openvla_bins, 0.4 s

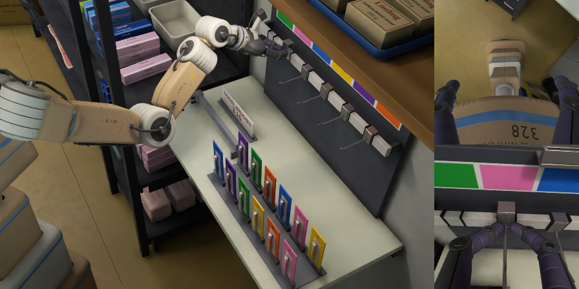R 168 -250 1369, 75 7 65, 46 65 -60, 5, tips 0 -11 147, 0 11 148. L -477 -301 1214, -1 68 73, 89 34 -30, 126, tips 0 75 146, 0 -74 147. Base. Camera 1124, 1 -68 -73

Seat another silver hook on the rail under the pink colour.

131 127 129 127 128 129 0 128 128 128 128 128 128 128 128 128 128 128 128 255 128 128 128 128 128 128 128 128 128
